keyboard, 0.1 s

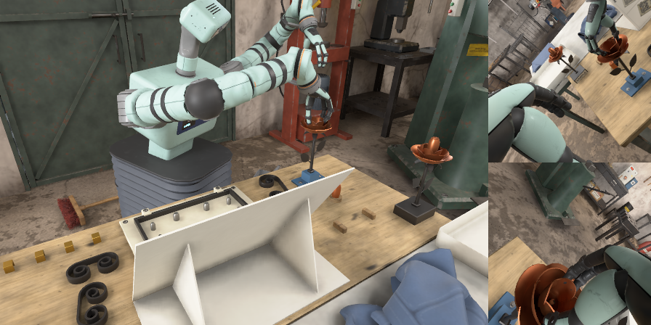R 220 360 963, 0 100 -1, 87 1 49, 37, tips 12 13 105, 18 63 105, 3 62 105. L 242 244 1226, 0 100 0, -51 0 86, 77, tips 13 6 104, 18 -84 105, 3 -84 105. Base. Camera 576, 0 47 88, 100 -1 0

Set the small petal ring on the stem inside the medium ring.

R> z2 thumb 0 -1 0
